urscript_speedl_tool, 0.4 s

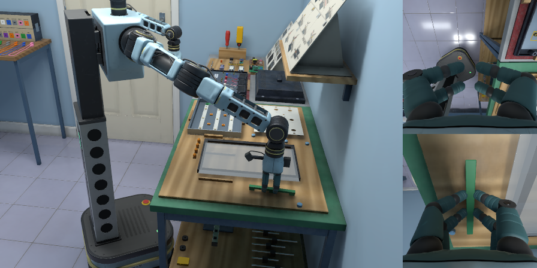R 241 741 1011, 0 100 0, 17 0 99, 6, tips 19 -10 129, 19 12 130, -19 12 130, -19 -11 130. L -132 663 1903, 0 100 0, 99 0 -15, 15, tips 19 16 109, 19 -15 109, -19 -15 109, -19 16 109. Base. Camera 777, 1 47 88, 100 -2 0

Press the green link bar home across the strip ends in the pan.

speedl(in_tool([0.054, 0.157, -0.089, 0.00, 0.00, -0.74]), a=5) # right
rq_move(255) # right
set_thumb([0.000, 0.000, 0.000]) # right
set_index([0.000, 0.000, 0.000]) # right
set_middle([0.000, 0.000, 0.000]) # right
set_ring([0.000, 0.000, 0.000]) # right
speedl(in_tool([0.000, 0.000, 0.000, 0.00, 0.00, 0.00]), a=5) # left
rq_move(221) # left
set_thumb([0.000, 0.000, 0.000]) # left
set_index([0.000, 0.000, 0.000]) # left
set_middle([0.000, 0.000, 0.000]) # left
set_ring([0.000, 0.000, 0.000]) # left
set_base([0.000, 0.000, 0.000])
